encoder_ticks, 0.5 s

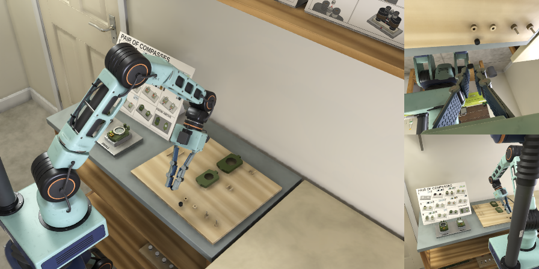R joints 13 36 9 102 -20 84 -11, 347 -110 109, -64 -21 -74, 30 -95 1, 13. Torso joints 352. Base. Camera -271 -859 1147, 53 54 -65, 72 -69 2
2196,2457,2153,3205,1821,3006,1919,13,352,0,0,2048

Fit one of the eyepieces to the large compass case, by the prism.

2135,2302,2222,3370,1947,2812,2043,6,352,0,0,2048
